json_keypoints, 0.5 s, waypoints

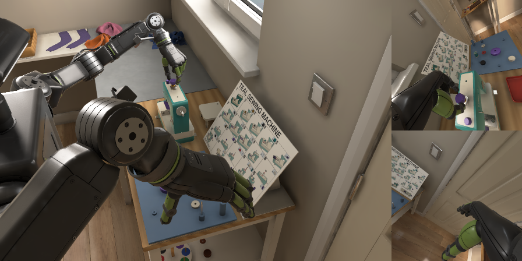R 360 -334 511, 0 0 -100, 100 0 0, 96, tips 15 -12 123, 21 106 124, 4 106 125, -13 107 122, -28 104 102. L 501 469 249, 0 0 -100, -48 87 0, 19, tips 15 -23 125, 16 -69 125, 6 -44 65, -10 -42 57, -22 -41 52. Base. Camera 261 -632 930, 22 73 -64, 96 -30 -1
{"right": {"points": [360.5, -334.4, 630.6, 302.3, -334.2, 510.7, 418.3, -334.3, 510.5], "thumb": [15.0, -11.9, 123.1], "index": [21.1, 105.6, 124.2], "middle": [4.0, 106.2, 125.3], "ring": [-12.5, 106.7, 121.6], "little": [-28.1, 104.3, 102.2]}, "left": {"points": [501.0, 468.4, 368.6, 491.7, 485.9, 248.7, 510.5, 452.0, 248.5], "thumb": [15.2, -23.0, 124.6], "index": [15.8, -69.3, 125.3], "middle": [6.3, -44.3, 64.7], "ring": [-9.7, -41.6, 57.5], "little": [-21.8, -41.1, 52.4]}, "base": [0.0, 0.0, 0.000]}

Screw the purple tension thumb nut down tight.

{"right": {"points": [360.6, -334.4, 630.6, 302.5, -334.2, 510.7, 418.5, -334.3, 510.6]}, "left": {"points": [501.4, 468.4, 367.8, 489.0, 485.4, 248.0, 513.2, 454.4, 247.6], "thumb": [15.2, -23.3, 124.6], "index": [14.8, -70.3, 125.3], "middle": [6.3, -43.7, 73.4], "ring": [-9.7, -41.3, 64.3], "little": [-21.5, -39.4, 58.4]}}
